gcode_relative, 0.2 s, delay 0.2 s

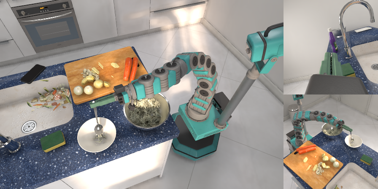R 745 119 1084, 100 5 0, 5 -93 -36, 1. Camera 711 583 1695, -21 -57 -79, -94 35 0

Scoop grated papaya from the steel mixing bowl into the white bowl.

G91 G1 X0.1 Y0.4 Z0.4 A0.0 B0.0 C0.0 S0.0
